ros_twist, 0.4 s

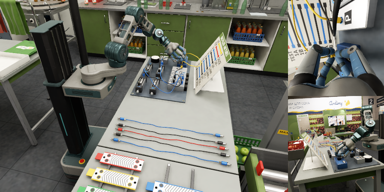R 627 356 925, 77 -17 -62, -27 79 -56, 9, tips 0 -19 156, 9 0 151, 0 9 151, -19 0 156. Base. Camera 571 -1043 1584, -14 80 -59, 99 17 -1

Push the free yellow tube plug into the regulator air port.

twist: {linear: {x: -0.002, y: -0.002, z: -0.008}, angular: {x: 0.00, y: 0.00, z: 0.00}}
gripper: {position: 0.000}
thumb: {thumb_x: 0.000, thumb_y: 0.000, thumb_z: 0.000}
index: {index_x: 0.000, index_y: 0.000, index_z: 0.000}
middle: {middle_x: 0.000, middle_y: 0.000, middle_z: 0.000}
ring: {ring_x: 0.000, ring_y: 0.000, ring_z: 0.000}
cmd_vel: {linear: {x: 0.000, y: 0.000}, angular: {z: 0.000}}
